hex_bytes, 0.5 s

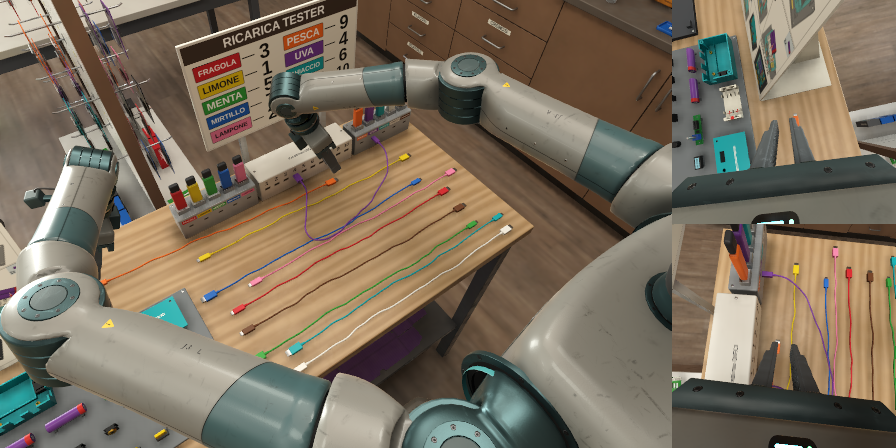R -1 786 775, 34 92 20, 51 0 -86, 23. L -486 782 465, -33 92 -20, -51 1 86, 21. Base. Camera 876, 1 80 60, 100 -1 0

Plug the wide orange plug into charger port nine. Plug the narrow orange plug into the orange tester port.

7AF7A0879800800800D1D7BE8978CA8057F77F7D6A800800800
